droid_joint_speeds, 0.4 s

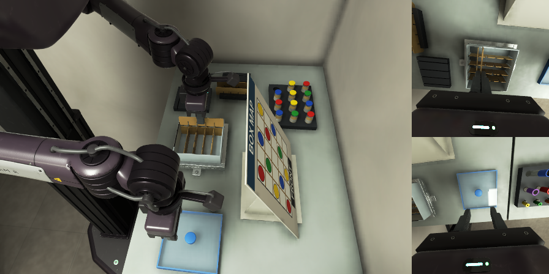R joints -34 -1 1 122 -2 -88 0, 276 -228 142, -1 0 -100, -1 -100 0, 46. L joints -18 12 -34 107 13 -85 24, 292 81 103, 0 1 -100, 0 -100 -1, 0. Torso joints 945. Base. Camera 392 -420 708, -11 58 -80, 99 11 -5

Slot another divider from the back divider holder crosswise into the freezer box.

[0.00, 0.00, 0.00, 0.00, 0.00, 0.00, 0.00, 0.58, 0.04, 0.01, -0.10, -0.03, 0.04, 0.00, 0.08, 1.00, 0.000, 0.000, 0.000, 0.000]
